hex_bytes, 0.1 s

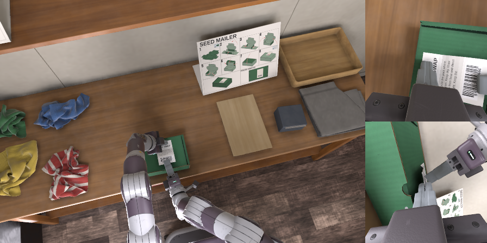R -73 1296 311, -34 13 93, -4 -99 13, 0. L -89 1297 407, 43 86 27, 20 21 -96, 0. Base. Camera 1390, 0 93 37, 100 0 0

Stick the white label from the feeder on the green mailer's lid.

80282A7F780180280AC8C800800800800800800FFF800800800
